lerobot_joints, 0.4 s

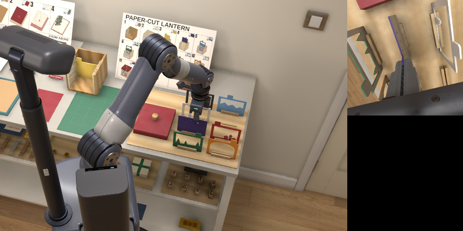R joints 56 47 85 0 48 58, 326 -394 125, 0 0 -100, 92 -40 0, 1. Torso joints 590. Base. Camera -895 -8 1583, 64 -15 -75, -17 -98 5
{"j1.pos": 55.9, "j2.pos": 46.9, "j3.pos": 85.1, "j4.pos": -0.3, "j5.pos": 48.1, "j6.pos": 58.0, "grip.pos": 1, "t1.pos": 590.2, "forward.pos": 0.0, "left.pos": 0.0, "turn_left.pos": 0.0}

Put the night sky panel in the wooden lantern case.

{"j1.pos": 49.5, "j2.pos": 39.2, "j3.pos": 85.9, "j4.pos": -0.3, "j5.pos": 55.0, "j6.pos": 63.8, "grip.pos": 0, "t1.pos": 590.3, "forward.pos": 0.0, "left.pos": 0.0, "turn_left.pos": 0.0}
